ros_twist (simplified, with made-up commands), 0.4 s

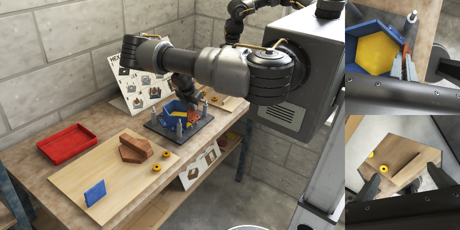R 531 -385 176, 0 0 -100, -45 -89 0, 100. L 480 -33 113, 2 -42 -91, -100 -5 0, 6. Camera -144 808 786, 55 -62 -57, -74 -67 1

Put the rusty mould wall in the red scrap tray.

right_twist: {linear: {x: 0.000, y: 0.000, z: 0.000}, angular: {x: 0.00, y: 0.00, z: 0.00}}
right_gripper: {position: 0.110}
left_twist: {linear: {x: 0.043, y: 0.060, z: 0.189}, angular: {x: 0.00, y: 0.00, z: 0.23}}
left_gripper: {position: 0.000}
